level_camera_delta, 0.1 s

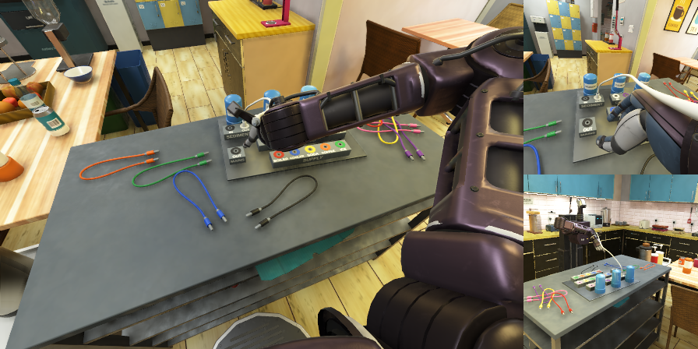R -29 330 391, -52 83 22, 35 -3 94, 16, tips 13 19 104, 13 60 105, 5 37 62, -8 34 55, -18 33 50. Base. Head -20 50. Camera 509, 0 77 64, 100 0 0

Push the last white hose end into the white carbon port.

R500502502501497497499t500500500i500500500m500500500r500500500l500500500
